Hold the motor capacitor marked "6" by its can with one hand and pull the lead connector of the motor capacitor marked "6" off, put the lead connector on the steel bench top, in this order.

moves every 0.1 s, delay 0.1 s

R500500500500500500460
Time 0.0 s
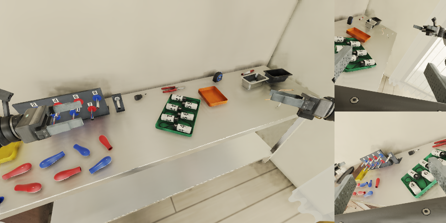C543 R588576353416507554552541575110e643607264 L440576330588507548548477415110e361605246

R498502502498502501460
R494504506495505501460
R490507510492508502460
R488509513490511503460
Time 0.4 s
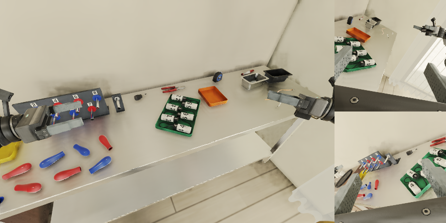C543 R587577354419509558555545570084e643608264 L440576330588507548548477415110e361605246

R486510514489512503470
R485511515488513503500
R485512515488514504500
R486512515488514504500
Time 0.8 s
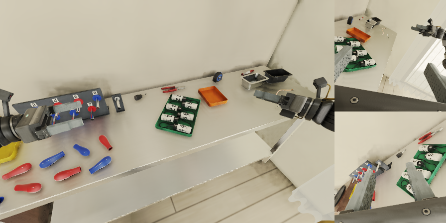C543 R580582361430516569563559550047e640610267 L440576330588507548548477415110e361605246

R486512515487514503500
R486512515487514503500
R485512515488514503500
R485512514487513504500
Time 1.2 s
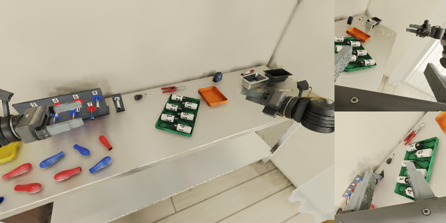C543 R574587367444527578568569525047e639609274 L440576330588507548548477415110e361605246

R485513514487513504500
R486513514487513503500
R486512513487513503500
R486512513488513503500e494471538
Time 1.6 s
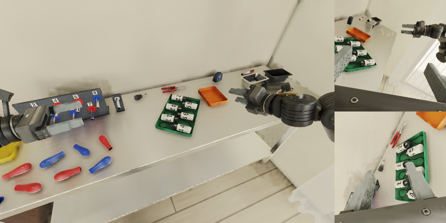C543 R568593373458540582566575497047e637603287 L440576330588507548548477415110e361605246

R485513513487514504500e493465540
R486513512487514504500e487465542
R485513512487513503500e481466543
R484513512487513503500e480459542
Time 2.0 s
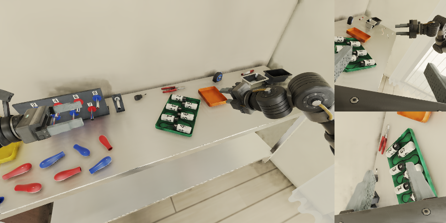C543 R561598379472553580559575471047e633590304 L440576330588507548548477415110e361605246

R484512512487513503500e482450538
R486513511487513503500e480447533
R486513511486514504500e476450530
R485513511486514504500e472460528
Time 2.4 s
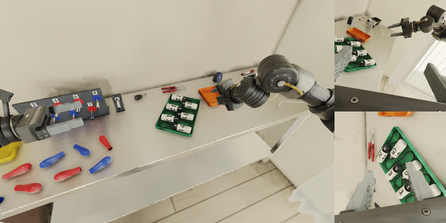C543 R555604384485566573548570447047e624571320 L440576330588507548548477415110e362605246

R485512511487514503500e466466525
R485512511487513503500e467474521
R484512511487513503500e466476519 Le499499499
R484513510487513503500e464478518
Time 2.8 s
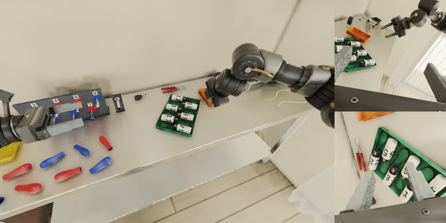C543 R548609389495579561531559426047e611556330 L440576330588507548548477415110e362605246

R483511510487513504500e465479514 Le500501501
R483511510487513504500e465480512
R484513510487514503500e462484511
R484512510488514503500e461483509
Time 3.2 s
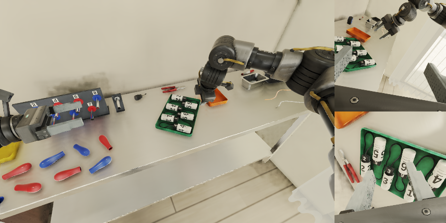C543 R541614394501589545512544411047e596547337 L440576330588507548548477415110e362605246

R483514510488513504500e459488508
R483514510488513504500e457494507
R483517510488513503500e451499506
R484521510488513503500e447504504
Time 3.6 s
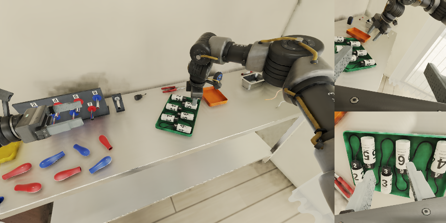C543 R534621398504596527491527404047e578542340 L440576330588507548548477415110e361605246

R485524509489512503500e447510501
R487527508491510503500
R492525506495506502500
R497520503498503501500
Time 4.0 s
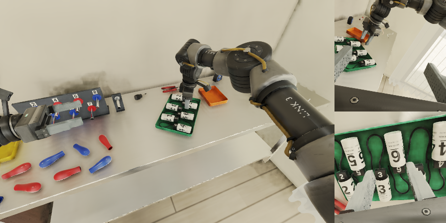C543 R528631401503599511475511404047e555547341 L440575330588507548548477415110e362604246

R501512500
R501505500
hold
hold
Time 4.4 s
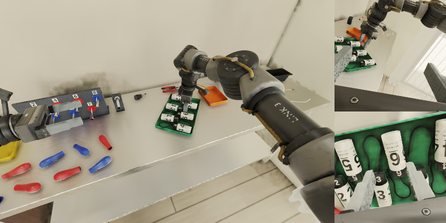C543 R527635402503599510473510404047e550552340 L440575330588507548548477415110e361604246

R499501500
R499508499
R499516498
R499522498
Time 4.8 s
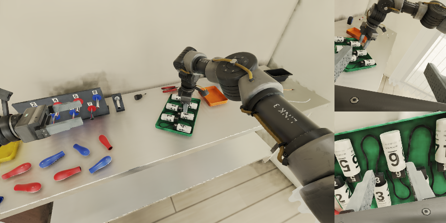C543 R527638402503599510473510404047e550553340 L440575330588507548548477415110e361604246

R499525499
R499525499500499500500
R499521500
R500516500
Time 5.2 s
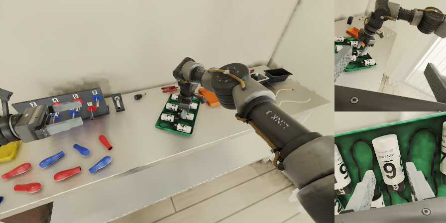C543 R526648401503599510474510404047e548560339 L440575330588507548548477415110e361604246

R500513500
R500506500
R500502500
hold
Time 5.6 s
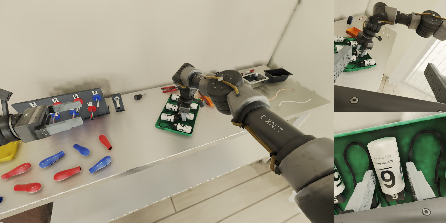C543 R526652401503599510474510404047e546565339 L440575330588507548548477415110e361604246

hold
R500500500500500500460
R500500500500500500460
R500500500500500500460
R500500500500500500464
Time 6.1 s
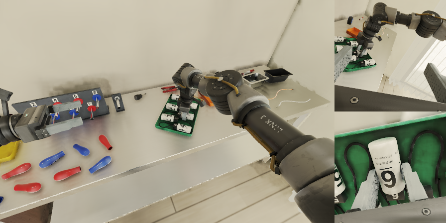C543 R526652401503599510474510404035e545565339 L440575330588507548548477415110e361604246

hold
hold
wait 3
R500489500 L504502504498501502460
R500476499 L508504509496503505460
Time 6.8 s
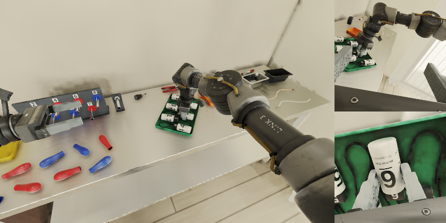C543 R526652401503599510474510404034e545565339 L440575330588507548548477415110e361604246

R499462499502499500500 L513506515494505508460
R498455497503497500500 L517508518492506510460
R495458494507494499500e532461503 L518509520491506511460
R492466490511490498500 L518510521491506511460
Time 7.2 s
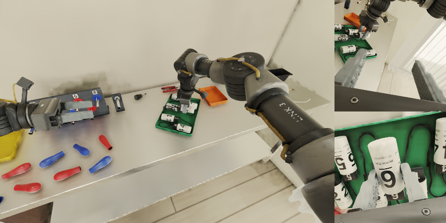C543 R525636401503599514477514404034e554553341 L446578336589522539544473414063e363599259

R488476488514488499500 L518510522491507512472
R487485488514488499500 L519510521490507512500e513464543
R488490488513488499500 L519509522490507512500e511456539
R488492489513487499500 L517510522491507512500e514454536
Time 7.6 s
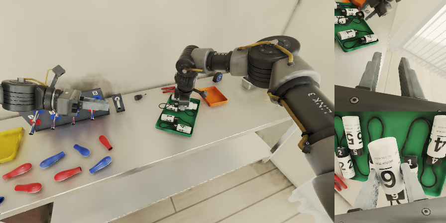C543 R520627396501594534494534406034e567543341 L454584346587541525540468414027e369587278

R487494488514487499500 L516509521491507512500e521455536
R487495488514488499500 L517509521491506512500e525453534
R487496487514488498500 L518509521491506512500e531452533
R488496488514488498500 L517509521490507512500e540450534
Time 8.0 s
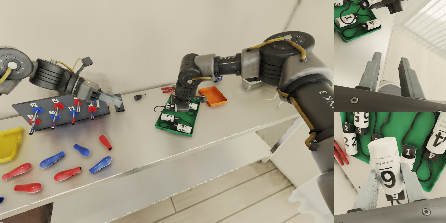C543 R515625391494585552511553416034e573541340 L461588355581558509537462415027e377567294

R488496488514488499500 L517510521490507512500e549450533
R487495488513488499500 L517509521491506512500e557450529
R488495488512489499500 L516509519492506511500e565455525
R489497488512490499500 L514511516492506510500e576466522
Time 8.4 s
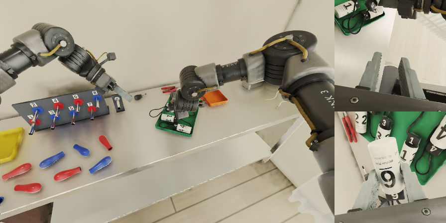C543 R510623385485573567526568432034e574540340 L468591364570571492535456417027e397546308

R489496490511490499500 L514511515493505510500e581478518
R490497491510491499500 L516512515494504509500e576493511
R490496490510491499500 L517514514494504509500e564507507
R488496488512490499500 L520521509494505508500e549520504
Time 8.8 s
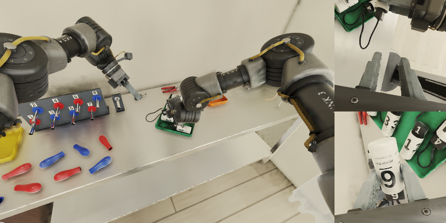C543 R505621381476562575536577448034e574541340 L474596371559578479535452420027e429535315

R487495488513489498500 L523529503494505507500e536529504
R487495488512490499500 L523533498495503505500e522526502
R489496489511491499500 L520530495497501503500e509516501
R492497491508493499500e507503500 L514524493e501508501
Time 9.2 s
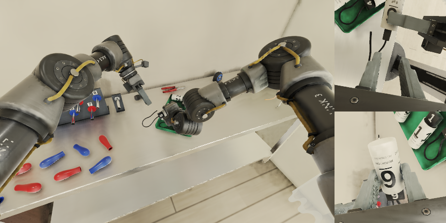C543 R500620376465548580543584468034e575544340 L483606373550581470535449421027e447544317

R494497493506495500500e507503500 L509516493499500500500e499504500
R497498496503497500500e504500499 L505508496
Re500498500
L500501500
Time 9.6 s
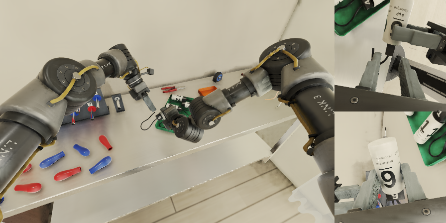C543 R498619374461543581546586477034e577545341 L487612371550581469535449422027e447547317

hold
hold
L504505497
L508512495
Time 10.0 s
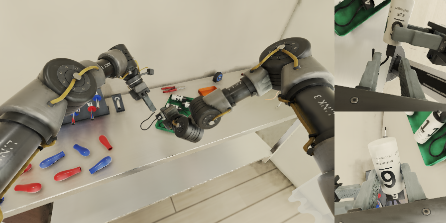C543 R498619374461543581546586477034e577544340 L487612371550581469535449422027e447547317

L510518494
L511519493500500501500
L510516493
R500499499501500500500 L508512495
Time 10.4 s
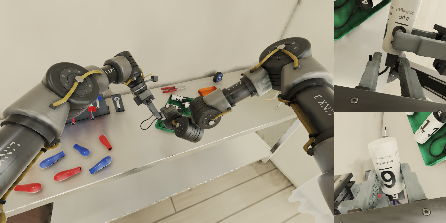C543 R498619374461543581546586477034e577544340 L491620368549581469535449422027e448549317

L505508497
hold
hold
R500500500 L499500500500500500472
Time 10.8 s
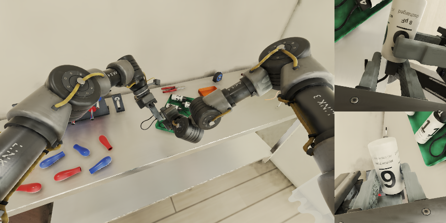C543 R498619374461542582546586478034e576544341 L493623367549581469535449422027e448551317

hold
hold
L500499499
hold
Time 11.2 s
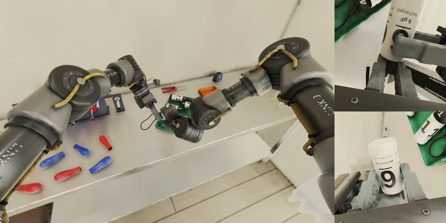C543 R498619374461542582546586478034e576544341 L493623367549581469535449422013e448551317

hold
L500500500
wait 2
L496502497501498498500
L492504494502497496500
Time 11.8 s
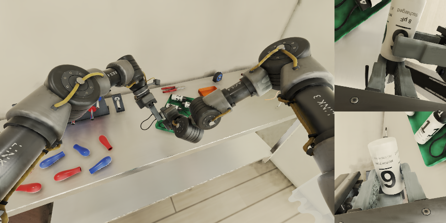C543 R498619374461543581546586478034e576544340 L493623367549581469535449422013e448551317

L490504494503496494500
L490504494502496494500
L491503496499500501500
L491503497496505509500e531501500
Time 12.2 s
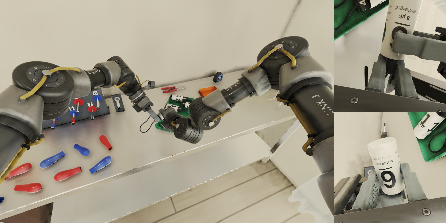C543 R497620372459544580547585478034e576544341 L492624365557578475535449421013e435549318

L492503497494507514500e549504497
L493502497494507514500e541505498
L493502497498502505500e507499499
R499499499500500500500 L497501497503496494500e474495502
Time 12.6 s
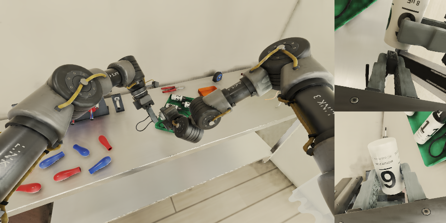C543 R498619374460542581546586477034e576544340 L488624364542584464536449422013e448550317

L496500498503495493500
hold
L502499500500500499500
hold
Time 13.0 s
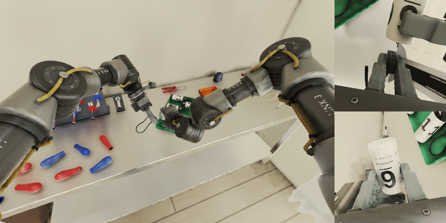C543 R499619374460543581546586477034e578544341 L489624364549581469536449422013e443549318

R501499500
hold
hold
hold
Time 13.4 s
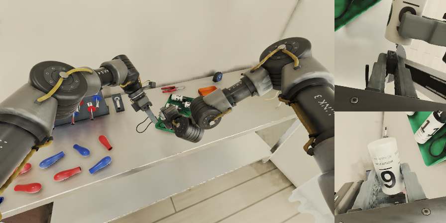C543 R498619374460543581546586477034e577544340 L489624364550581469536449422013e442549318

R501500500
hold
hold
L500499499
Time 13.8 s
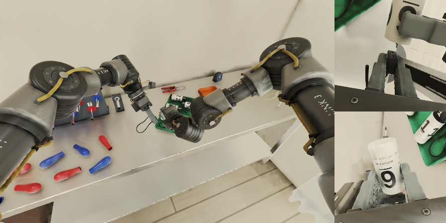C543 R498619374460543581546586477034e577544340 L488624364550581469536449422013e441549317

hold
hold
hold
R503501503497502500500 L495502498501500501500
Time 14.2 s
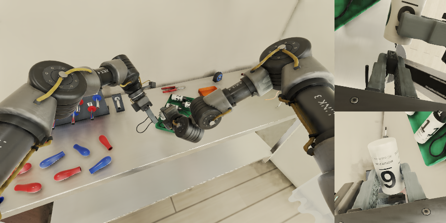C543 R498619374460543581546586477034e577544340 L489624364550581469536449422013e441549318

R505503506494505501500 L490504495
R509505510490509501500 L486507495503500504500
R512506513488511501500 L485510497504501507500
R516506514486513501500 L486511500506501509500
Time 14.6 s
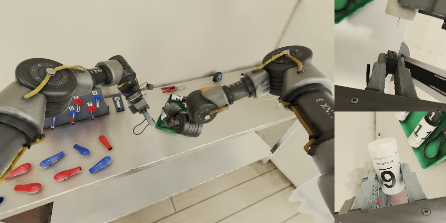C543 R501620377467551579542583464034e579549341 L484626362546584472538453420013e437548317

R516506514486513501500 L489511503506500510500
R515506513486513501500 L491510504507500511500
R514506513485513502500 L491511505507500511500
R513506513485513502500 L491510505507500511500
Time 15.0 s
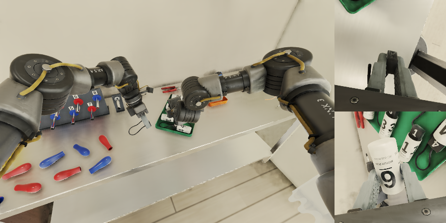C543 R507623383480567572532574440034e578549341 L480631364533592480543466416013e436545317

R513506513486512501500 L491510505507500511500
R513506512486512501500 L491511505507500510500
R513505511486512502500 L490512505506500510500
R513505511486512502500 L490512505506500511500
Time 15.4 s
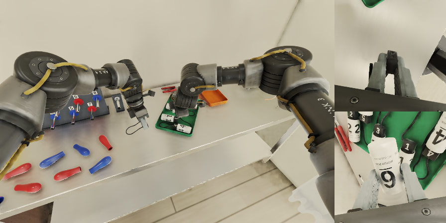C543 R513626389491581558517559421034e577548341 L476636366518598489547482414013e438544317

R513505512486512501500 L491514506507500511500e509508501
R513505512486512501500 L492518505507500509500e506516500
R513506512486513502500 L493522504506500508500e506519501
R512507511486513502500 L496524502503500505500e508521499
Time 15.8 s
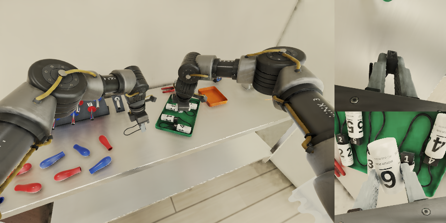C543 R519629394498591541500541409034e573549341 L472644368503600498549497413013e442548318

R512508511486512501500 L498523501e506524500
R512511511486512501500 L499520500
R512516511486512501500e462507500 L500517499
R509525509489510501500e460513497 L500512500
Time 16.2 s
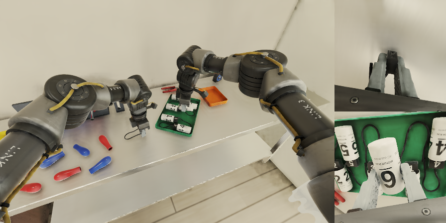C543 R524634399502598520482520404034e564551341 L471653368500600500549500413013e444557317

R506533507493507501500 L500508500
R504536503
R502530502
R501523501
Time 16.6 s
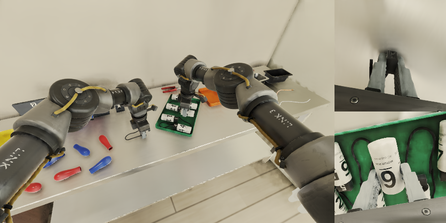C543 R526647401502599510474510404034e550560340 L471655369500600500549500413013e446560317

R500517500
R500509500
hold
L500501500
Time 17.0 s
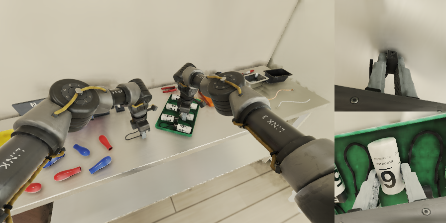C543 R526653401502599511474511404034e546566339 L471655369500600500549500413013e445560317

hold
R500501500499500500514 L500501500500500501521
hold
L500500500500500500500
hold
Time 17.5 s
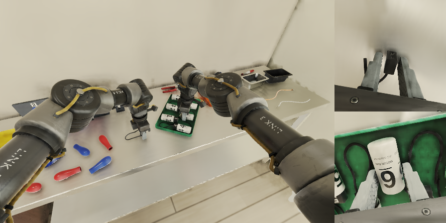C543 R526653401502599510474510404045e545567338 L471656369500600500549500413031e446560317

R500498500 L500498500
R500489499 L500490500
R500479498 L500479500
R500466496 L500467500
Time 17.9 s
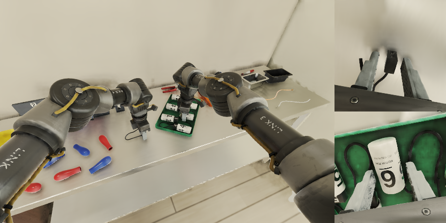C543 R526652401502600510474510404048e546565339 L471654369500600500549500413034e445559317

R499459495 L501459499
R499459495 L500459499
R499465496e511470502 L500465499
R499475497e507474500 L500475499
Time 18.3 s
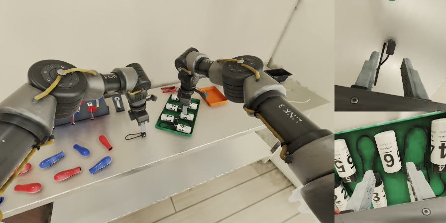C543 R526636400502599510474510404048e553554341 L471638369500600500549500413034e442547317

R500484498 L500484500
R500492499 L500492500
L500498500
hold
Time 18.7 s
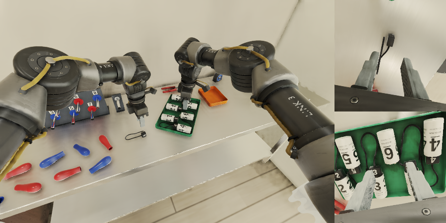C543 R526628399502599510474510404048e556546341 L471630369500600500549500413034e442541317

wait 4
L499500500
hold
hold
hold
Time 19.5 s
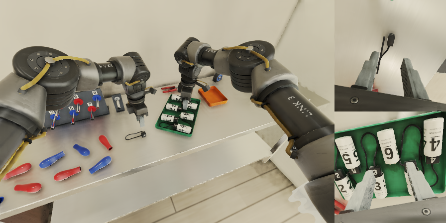C543 R526628399502599510474510404048e555546341 L471631368500600500549500413034e441542317

hold
hold
hold
hold
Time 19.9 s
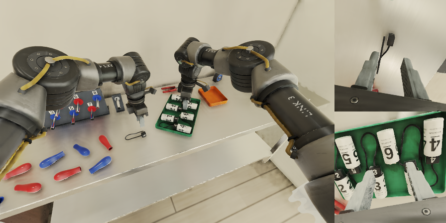C543 R526628399502599510474510404048e555546341 L471631368500600500549500413034e441542317

hold
hold
hold
hold
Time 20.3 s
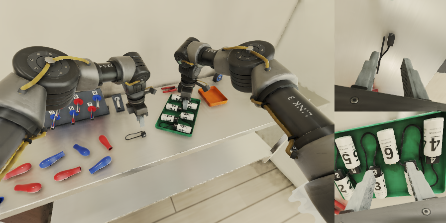C543 R526628399502599510474510404048e555546341 L471631368500600500549500413034e441542317

done
